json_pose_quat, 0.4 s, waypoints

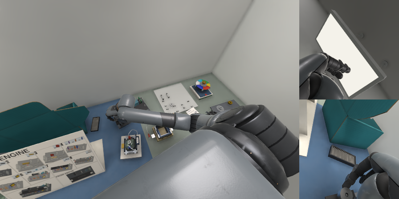R 494 -6 929, 0 0 -100, 66 75 0, 7, tips 12 30 123, 25 62 124, 6 45 63, -14 43 56. L 368 298 1714, 26 -60 76, -39 -78 -48, 96, tips 17 13 122, 29 -106 123, 6 -107 125, -18 -107 121. Base. Head -30 54. Camera 113 -36 1576, 51 -29 -81, -50 -87 0
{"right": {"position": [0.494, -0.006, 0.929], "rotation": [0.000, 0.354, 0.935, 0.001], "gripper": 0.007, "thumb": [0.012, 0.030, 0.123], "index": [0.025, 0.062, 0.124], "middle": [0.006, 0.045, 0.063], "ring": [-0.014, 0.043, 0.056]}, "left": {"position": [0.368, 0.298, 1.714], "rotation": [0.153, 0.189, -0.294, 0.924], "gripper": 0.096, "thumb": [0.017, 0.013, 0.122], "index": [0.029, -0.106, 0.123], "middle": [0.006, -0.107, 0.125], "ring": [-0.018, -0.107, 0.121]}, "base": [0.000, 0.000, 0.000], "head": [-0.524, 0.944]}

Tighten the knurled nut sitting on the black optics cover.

{"right": {"position": [0.494, -0.007, 0.928], "rotation": [0.002, 0.398, 0.917, -0.003], "gripper": 0.000, "thumb": [0.024, 0.059, 0.111], "index": [0.023, 0.036, 0.111], "ring": [-0.013, 0.043, 0.056]}, "left": {"position": [0.368, 0.298, 1.713], "rotation": [0.155, 0.194, -0.295, 0.923]}, "base": [0.000, 0.000, -0.001]}
